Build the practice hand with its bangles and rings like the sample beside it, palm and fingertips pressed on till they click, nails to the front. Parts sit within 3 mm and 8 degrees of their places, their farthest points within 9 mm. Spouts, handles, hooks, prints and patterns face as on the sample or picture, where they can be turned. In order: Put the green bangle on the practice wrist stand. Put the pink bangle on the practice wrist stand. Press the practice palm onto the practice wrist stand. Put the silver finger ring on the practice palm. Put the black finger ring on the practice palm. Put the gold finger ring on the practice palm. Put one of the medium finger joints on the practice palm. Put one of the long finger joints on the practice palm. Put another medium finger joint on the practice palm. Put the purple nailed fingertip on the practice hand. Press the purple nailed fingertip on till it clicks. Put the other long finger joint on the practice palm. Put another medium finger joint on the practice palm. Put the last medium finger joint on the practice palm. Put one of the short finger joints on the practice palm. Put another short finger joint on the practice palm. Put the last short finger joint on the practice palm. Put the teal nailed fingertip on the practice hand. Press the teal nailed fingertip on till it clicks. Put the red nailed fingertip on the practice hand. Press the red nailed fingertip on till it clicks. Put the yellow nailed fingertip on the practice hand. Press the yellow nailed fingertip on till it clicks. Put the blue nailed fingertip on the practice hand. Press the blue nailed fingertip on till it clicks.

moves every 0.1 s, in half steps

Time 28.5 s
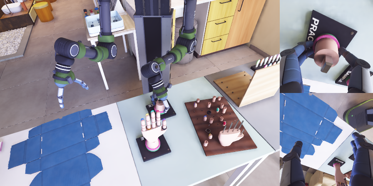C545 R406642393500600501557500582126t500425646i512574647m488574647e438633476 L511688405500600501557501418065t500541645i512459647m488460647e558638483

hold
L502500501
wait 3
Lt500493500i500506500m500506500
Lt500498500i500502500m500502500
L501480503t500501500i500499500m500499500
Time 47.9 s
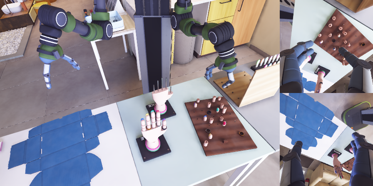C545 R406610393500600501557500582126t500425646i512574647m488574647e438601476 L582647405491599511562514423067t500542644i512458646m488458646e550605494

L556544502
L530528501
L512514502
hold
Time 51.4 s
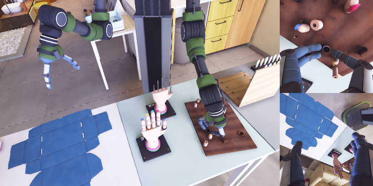C545 R406610393500600501557500582126t500425646i512574647m488574647e438601476 L567693365492599510563513423024t500521629i512480631m488480630e556603453

L502518501
hold
hold
hold
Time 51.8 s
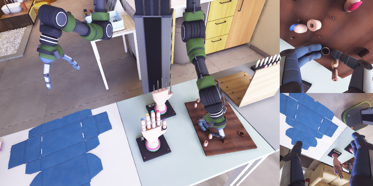C545 R406610393500600501557500582126t500425646i512574647m488574647e438601476 L568695364492599510563513423023t500520628i512480631m488480630e556602451

L498502503t500502501
Lt500502502
hold
Lt500497501i500505500m500504500
L498504503t500496501
L500506504t500496501i500505500m500505501
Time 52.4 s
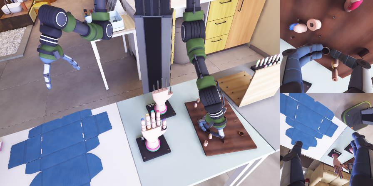C545 R406610393500600501557500582126t500425646i512574647m488574647e438601476 L568695364492599510563512423016t500517629i512484631m488483630e556602451

Lt500496501i500505500m500505500
Lt500501501i500500499m500505500
L499504506t500499500i500501499m500501499
Lt500498498i500503498m500502498
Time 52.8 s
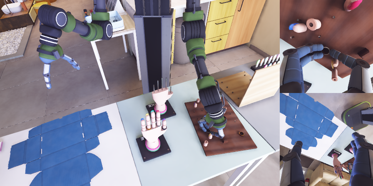C545 R406610393500600501557500582126t500425646i512574647m488574647e438601476 L568695364492599510563512423014t500516629i512485631m488485631e556602451

Lt500496498i500504498m500502498
L499498506
L499484506
L499468506
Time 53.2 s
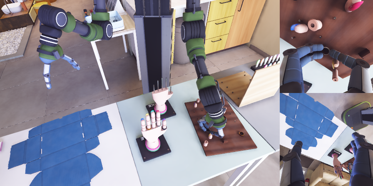C545 R406610392500600501557500582126t500425646i512574647m488574647e438601476 L567694364492599510563513423013t500515628i512485631m488485630e556602452

L496448507t500498500i500503499m500502499
L485428514
L471408527500502500500
L453394542500504500500
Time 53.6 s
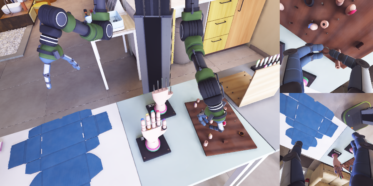C545 R406610393500600501557500582126t500425646i512574647m488574647e438601476 L565683367492599510563512423013t500515629i512485631m488485630e556604458

L440388553500506500500
L432388563502508501500t500497498i500504498
L427392569502508501500t500496498m500503499
L422396573502508501500
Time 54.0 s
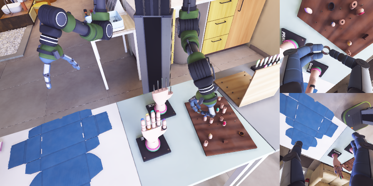C545 R406610393500600501557500582126t500425646i512574647m488574647e438601476 L554665376493599510560512421013t500515628i512485631m488485631e554606470

L419400574502508501500t500497499
L417402575502508501500
L415406578501508503500
L414410580501508503500
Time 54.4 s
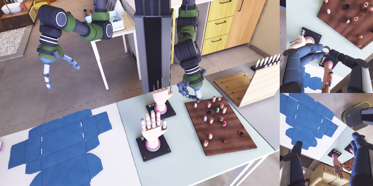C545 R406610393500600501557500582126t500425646i512574647m488574647e438601476 L540649388493599510556512418013t500515628i512485631m488485631e555606479

L413414582502508501500
L411418581502506501500
L414426580502506501500
L423444571
